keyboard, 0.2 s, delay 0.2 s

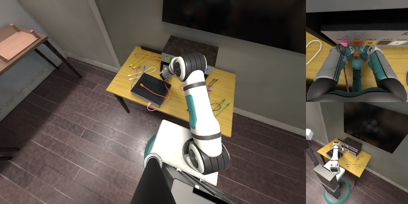R 153 818 702, 22 70 68, 31 61 -73, 19, tips 0 -17 146, 15 -5 147, 10 10 144, 12 -17 93, -15 -7 145. Base. Camera 1637, 0 91 42, 100 0 0

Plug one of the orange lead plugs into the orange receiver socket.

> d2 w4 k1 x15
